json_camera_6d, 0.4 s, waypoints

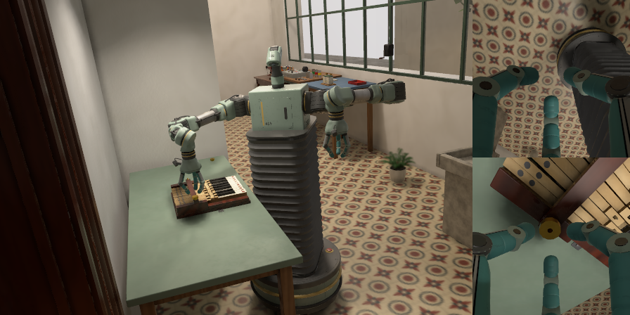R -185 141 1728, 12 94 31, 90 -23 36, 40, tips 0 -28 146, 24 14 147, -24 14 146. L 426 -17 1647, 12 94 31, -98 17 -13, 32, tips 0 24 147, 20 -12 147, -21 -12 147. Base. Camera 771, -12 -94 -31
{"right": {"position": [-0.185, 0.141, 1.728], "rotation": [-0.414, -0.240, 0.878, 0.903, -0.233, 0.362], "gripper": 0.040, "thumb": [0.000, -0.028, 0.146], "index": [0.024, 0.014, 0.147], "middle": [-0.024, 0.014, 0.146]}, "left": {"position": [0.426, -0.017, 1.647], "rotation": [0.177, 0.291, -0.940, -0.977, 0.167, -0.133], "gripper": 0.032, "thumb": [0.000, 0.024, 0.147], "index": [0.020, -0.012, 0.147], "middle": [-0.021, -0.012, 0.147]}, "base": [0.000, 0.000, 0.000]}

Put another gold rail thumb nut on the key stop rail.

{"right": {"position": [-0.185, 0.134, 1.726], "rotation": [-0.415, -0.242, 0.877, 0.902, -0.235, 0.361], "gripper": 0.040, "thumb": [0.000, -0.028, 0.146], "index": [0.024, 0.013, 0.146], "middle": [-0.024, 0.014, 0.146]}, "left": {"position": [0.426, -0.017, 1.647], "rotation": [0.177, 0.290, -0.940, -0.977, 0.167, -0.132], "gripper": 0.031, "thumb": [0.000, 0.024, 0.147], "index": [0.020, -0.012, 0.147], "middle": [-0.020, -0.012, 0.147]}, "base": [0.000, 0.000, 0.000]}
